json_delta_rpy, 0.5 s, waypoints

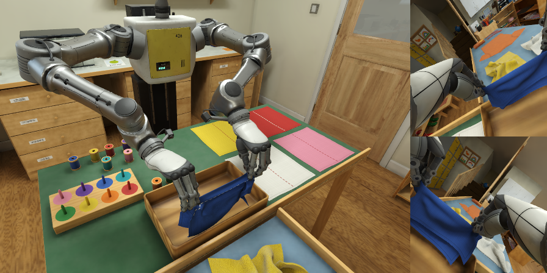R 824 -296 920, 52 10 -85, 83 17 53, 0, tips 18 45 134, 26 54 136, 4 53 135, -11 51 131. L 823 -102 920, 26 -1 -97, -97 1 -26, 0, tips 17 -44 135, 26 -55 136, 6 -53 136, -11 -52 131. Base. Camera 1156 -494 1360, -69 47 -55, 55 84 4

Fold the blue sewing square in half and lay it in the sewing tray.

{"right": {"position": {"x": 5.0, "y": -0.3, "z": -16.8}, "rotation": {"roll": -0.4, "pitch": 2.7, "yaw": -0.5}, "thumb": {"thumb_x": 5.5, "thumb_y": 40.6, "thumb_z": -23.3}, "index": {"index_x": -8.2, "index_y": -25.4, "index_z": -13.5}, "middle": {"middle_x": 1.3, "middle_y": -10.8, "middle_z": -6.4}, "ring": {"ring_x": 0.0, "ring_y": 1.2, "ring_z": 0.1}}, "left": {"position": {"x": 3.0, "y": 0.2, "z": -18.6}, "rotation": {"roll": 0.3, "pitch": -0.4, "yaw": 0.0}, "thumb": {"thumb_x": 6.0, "thumb_y": -42.6, "thumb_z": -24.8}, "index": {"index_x": -8.2, "index_y": 25.6, "index_z": -13.2}, "middle": {"middle_x": -0.9, "middle_y": 14.4, "middle_z": -8.1}, "ring": {"ring_x": 0.0, "ring_y": 0.1, "ring_z": 0.0}}, "base": {"forward": 0.1, "left": 0.1, "turn_left": 0.0}}
